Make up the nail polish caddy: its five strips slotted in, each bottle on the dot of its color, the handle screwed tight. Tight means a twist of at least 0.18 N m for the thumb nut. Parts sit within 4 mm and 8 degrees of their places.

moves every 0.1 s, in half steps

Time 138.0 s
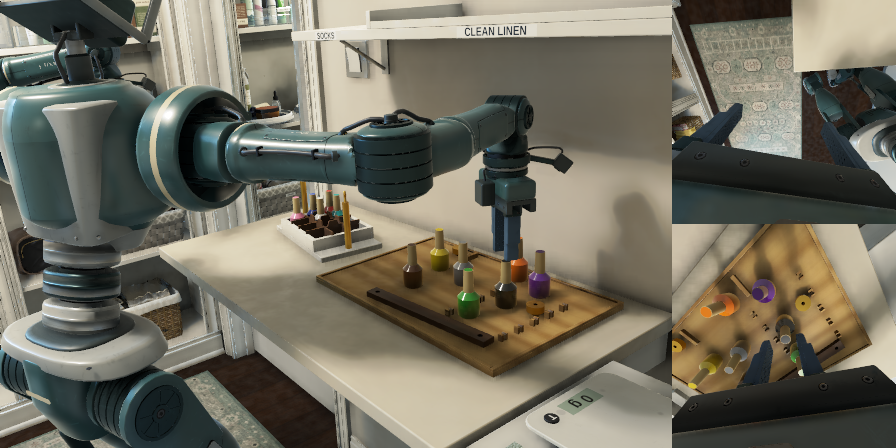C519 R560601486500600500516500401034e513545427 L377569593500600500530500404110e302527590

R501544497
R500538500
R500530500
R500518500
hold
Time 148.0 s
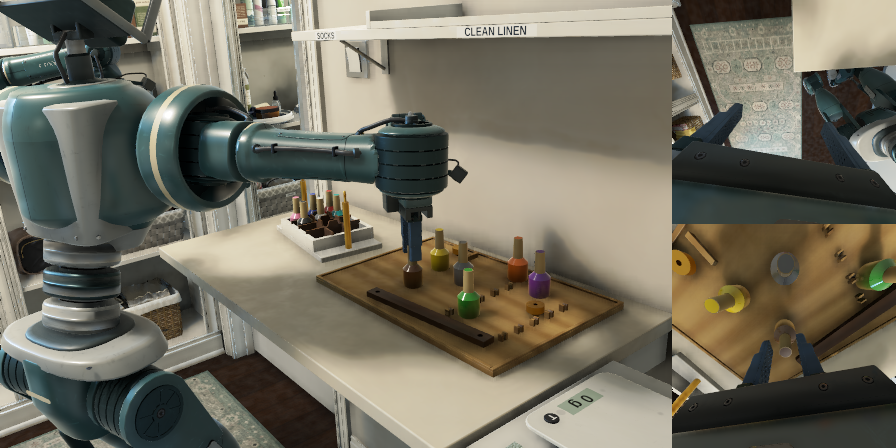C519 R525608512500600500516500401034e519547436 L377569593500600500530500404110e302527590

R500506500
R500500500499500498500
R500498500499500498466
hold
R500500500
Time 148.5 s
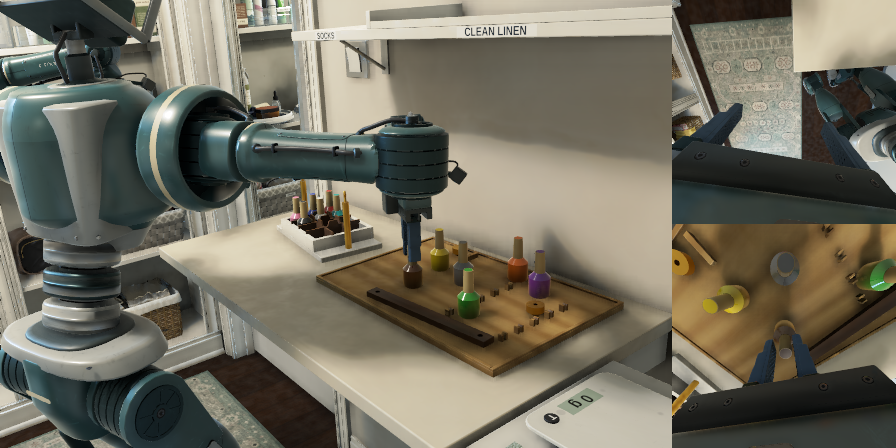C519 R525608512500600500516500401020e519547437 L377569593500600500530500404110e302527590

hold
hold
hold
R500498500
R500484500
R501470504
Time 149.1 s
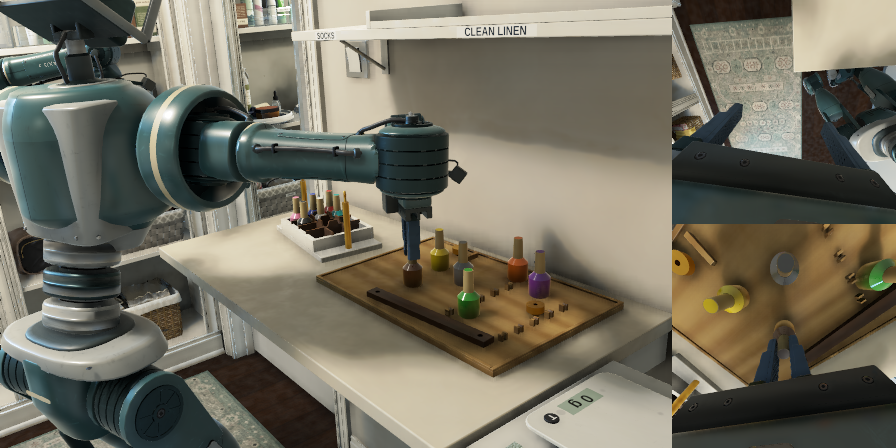C519 R525607512500600500516500401015e519547437 L377569593500600500530500404110e302527590

R501468523
R501472545
R500472572
R500474592e534502590
R492476602e530498598
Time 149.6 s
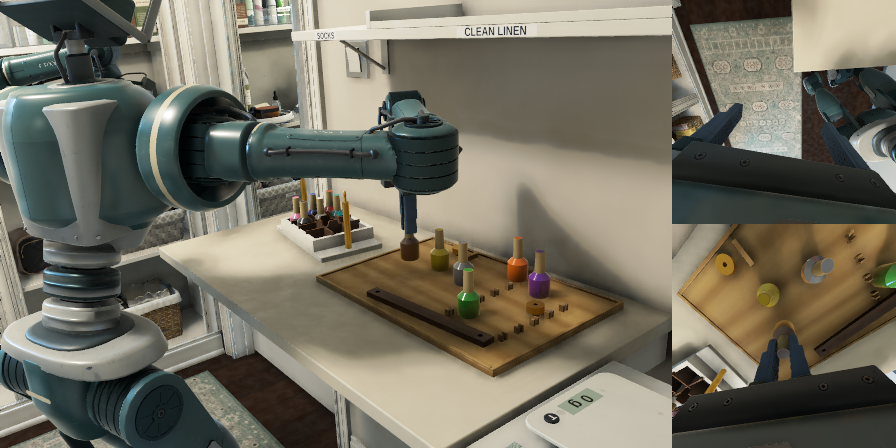C519 R525599526500600500516500401015e525549451 L377569593500600501530500404110e302527590

R486478604502500499500e522498604
R475482602e513502602
R466482600e506498602
R457484597e500494599
R449486592
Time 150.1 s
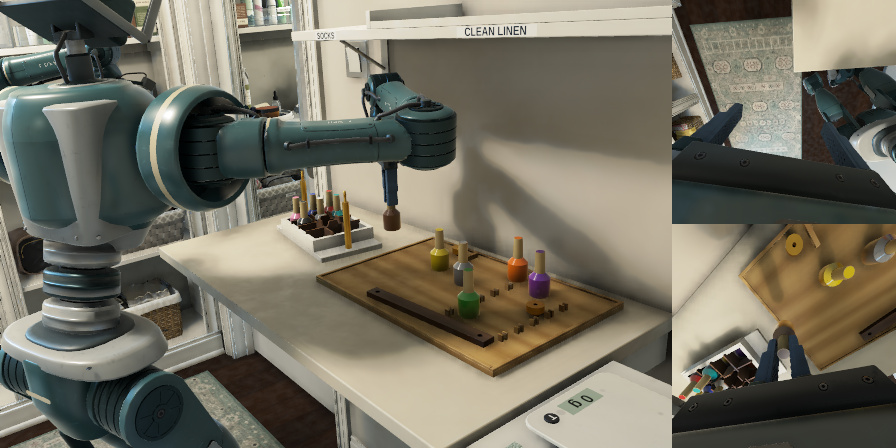C519 R518594553500600500516500401015e528548479 L377569593500600501530500404110e302527590

R440488586503500501500
R434490581
R426492576
R420496571
R419500559
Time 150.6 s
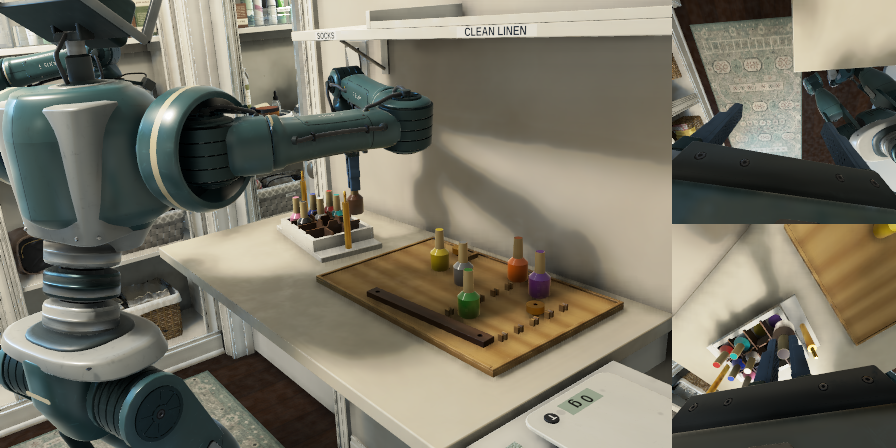C519 R499592574499600500516501401015e523547503 L377569593500600500530500404110e302527590

R424506549
R443510534
R464512522
R484508508
hold
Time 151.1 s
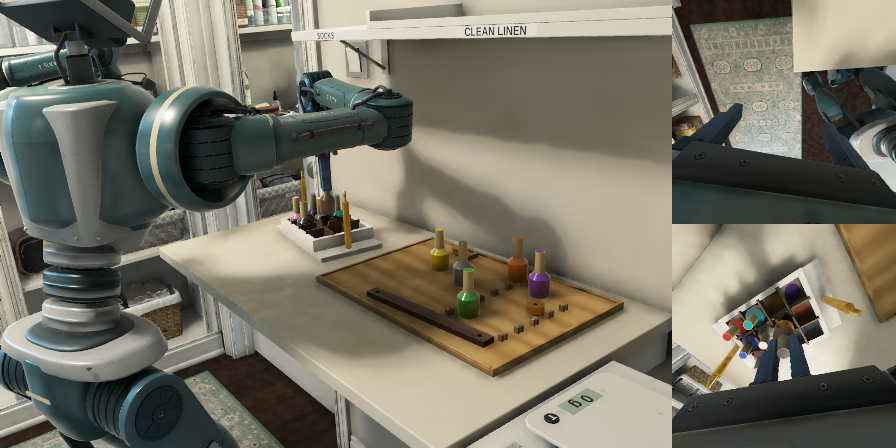C519 R486594583499600501516501401015e517548514 L377569593500600500530500404110e302527590

hold
hold
hold
R502514499
R502528499503500501500
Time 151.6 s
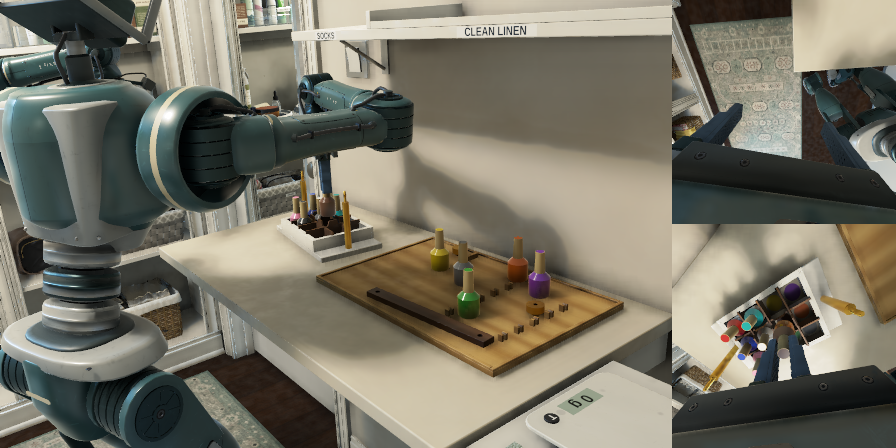C519 R486596582499600501516501401015e518549513 L377569593500600500530500404110e302527590

R500538500
R500540500
R500540500
R500534500
R500526500
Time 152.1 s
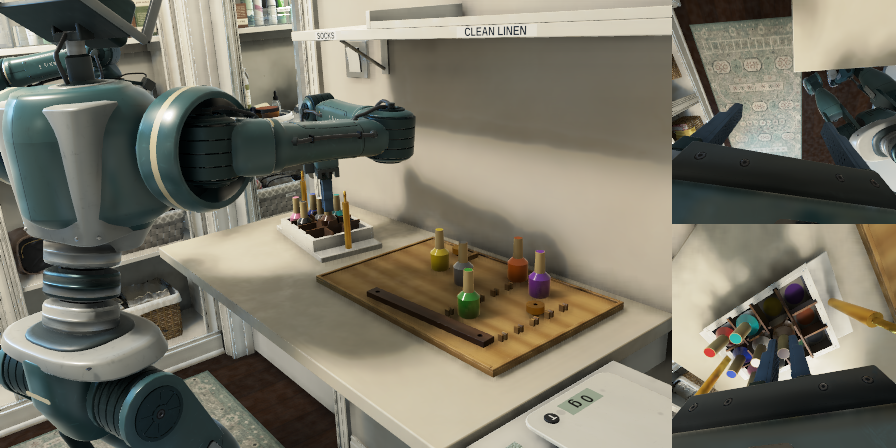C519 R486606583499600502516502401015e518553512 L377569593500600500530500404110e302527590

R500520500
R500510500
hold
hold
R500500500
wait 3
R500500500500500500515
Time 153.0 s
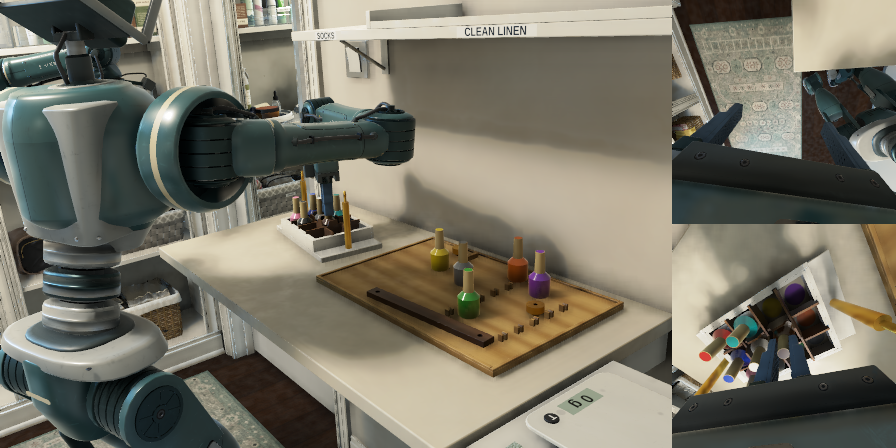C519 R486608583499600502516502401015e518554512 L377569593500600500530500404110e302527590

hold
hold
hold
hold
R500488500
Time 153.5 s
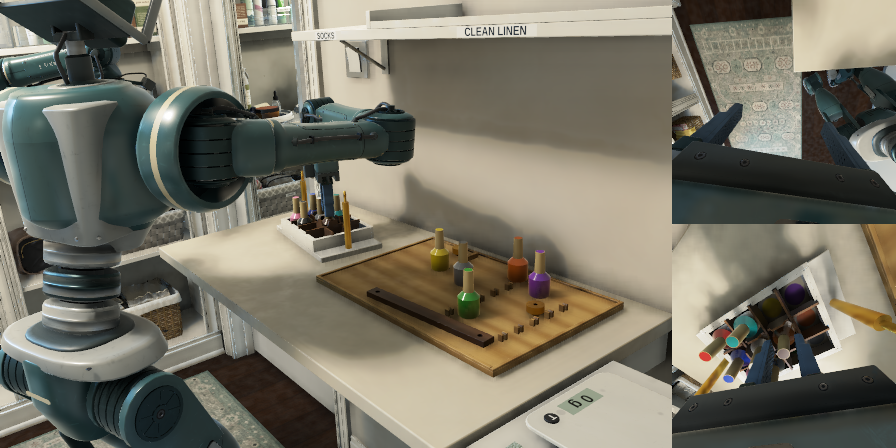C519 R486607583499600502516502401030e518554512 L377569593500600500530500404110e302527590

R500470500
R500456500
R502450499500500500504
R518460490
R538474481
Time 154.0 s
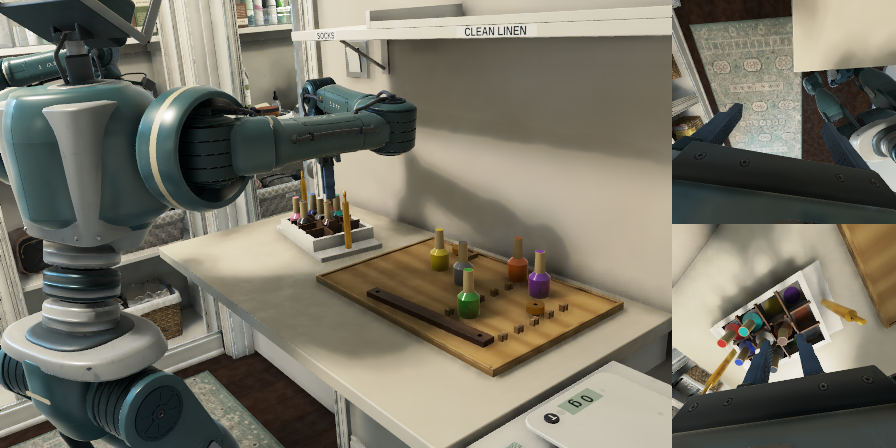C519 R489597581499600502516502401034e519550512 L377569593500600500530500404110e302527590

R562482467
R582484457
R590488447497500499500
R588492438
R583494434
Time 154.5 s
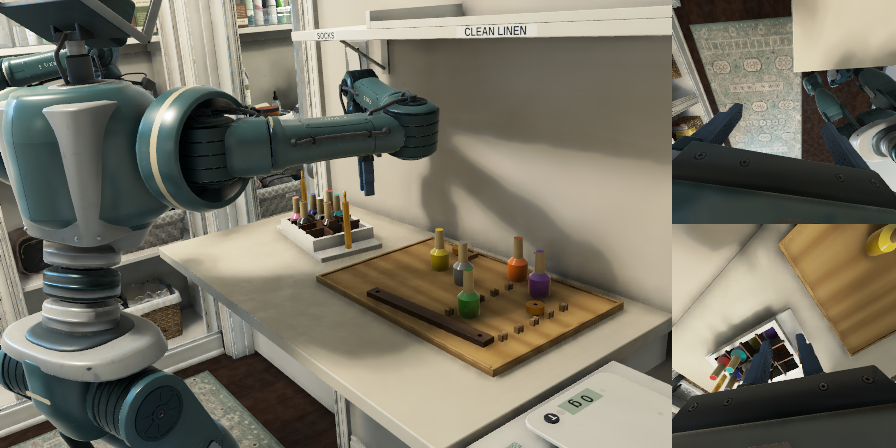C519 R511594568500600501516501401034e525549496 L377569593500600500530500404110e302527590

R582496428
R577498424
R572500420
R565502415
R562504413497500499500
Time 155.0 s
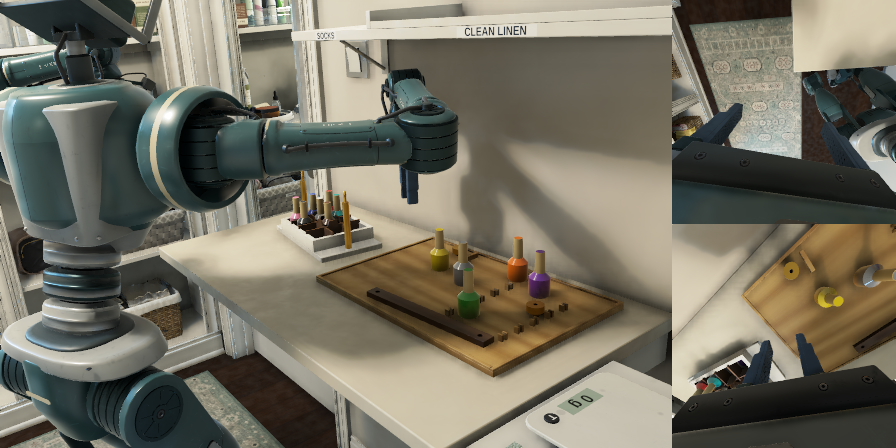C519 R528593549500600501516501401034e529549473 L377569593500600500530500404110e302527590

R556508411
R548510417
R533512434
R520512458
R510510479
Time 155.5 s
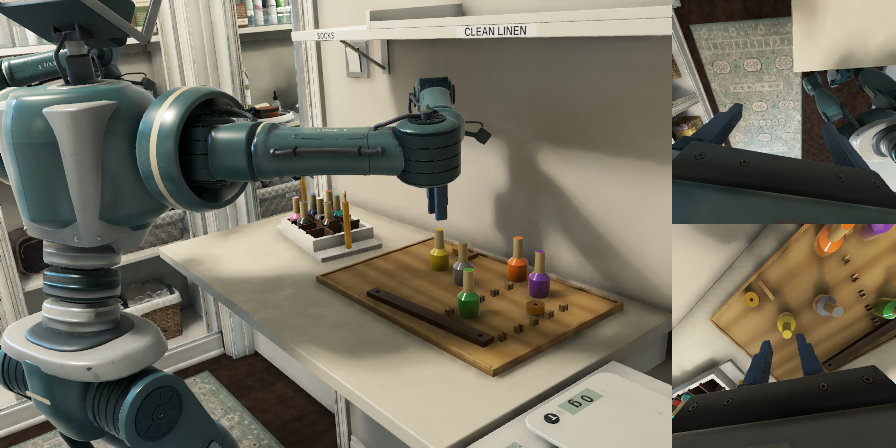C519 R539596530500600500516500401034e526549455 L377569593500600500530500404110e302527590

hold
hold
hold
hold
R500514500
R501530497
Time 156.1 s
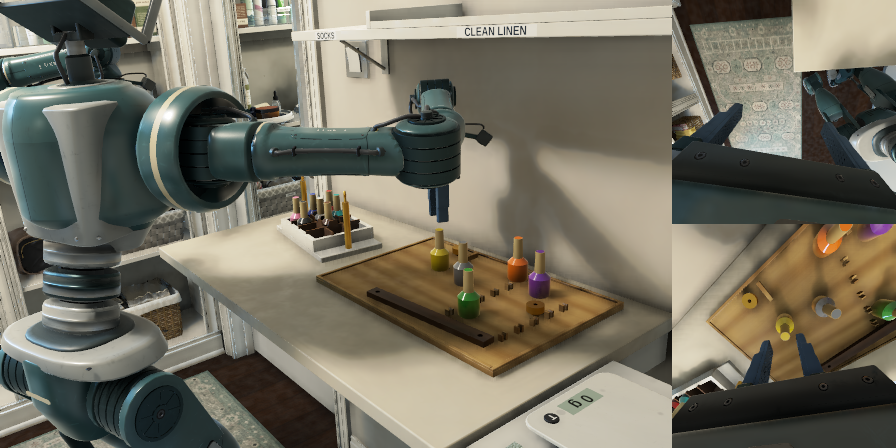C519 R540597529500600500516500401034e526549454 L377569593500600500530500404110e302527590

R501542497
R500544500
R500540500
R500532500
R500518500
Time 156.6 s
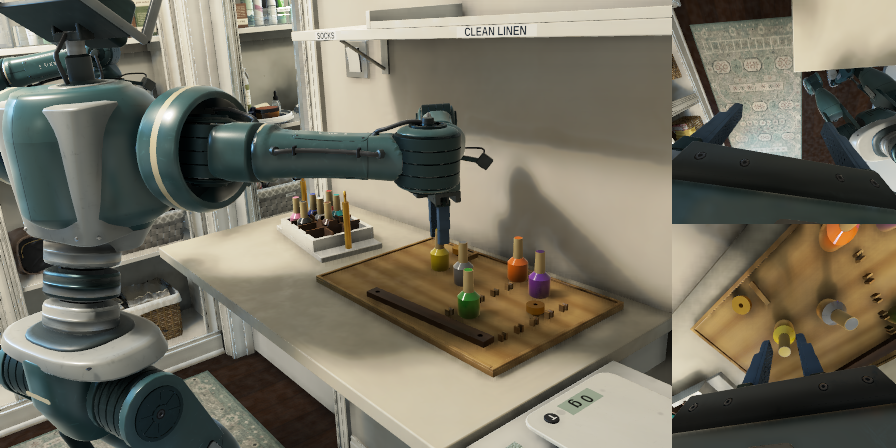C519 R540608528500600500516500401034e526551454 L377569593500600500530500404110e302527590

hold
hold
R500500500500500500466
hold
hold
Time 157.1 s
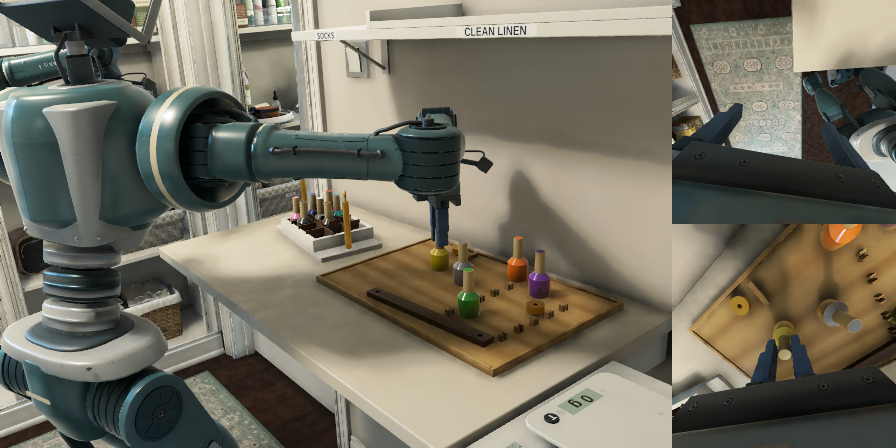C519 R540609528500600500516500401016e526551454 L377569593500600500530500404110e302527590

hold
hold
hold
R500496500
R500484500
R498470504
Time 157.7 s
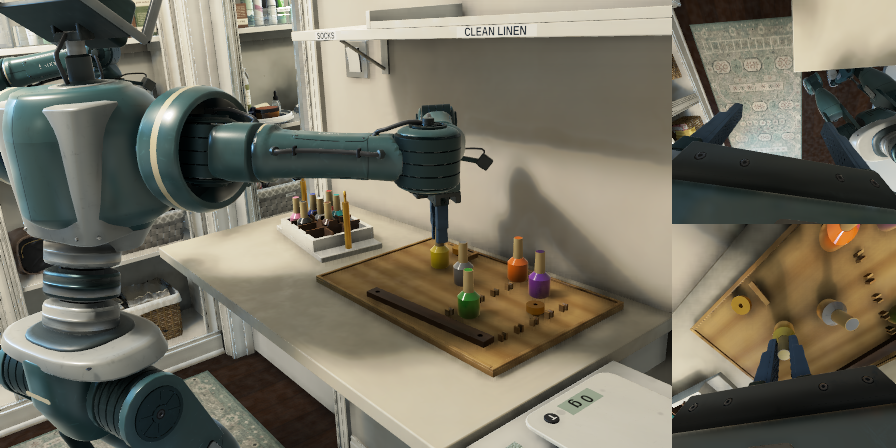C519 R540607528500600500516500401015e526551454 L377569593500600500530500404110e302527590

R487464516e505488514
R475466534e508486533
R459470554e509496549
R447472572e510500565
R440474579e508498576
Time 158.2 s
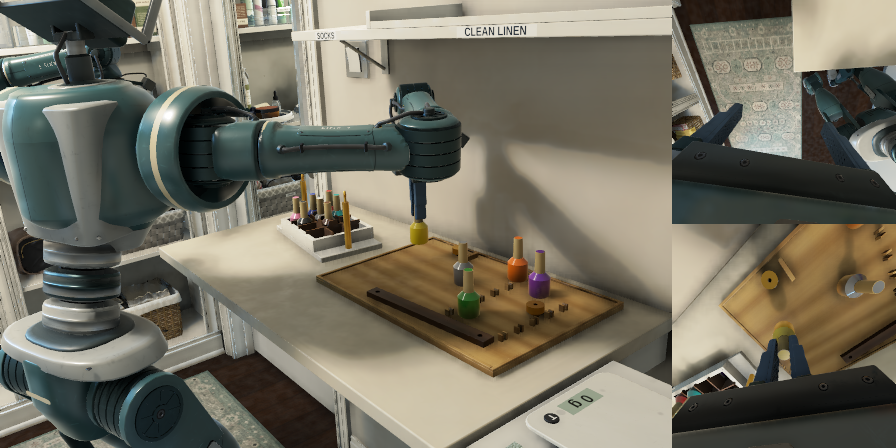C519 R532599539500600500516500401015e528549464 L377569593500600500530500404110e302527590

R438476583
R438480583
R438482583
R438486583
R438488583503500501500
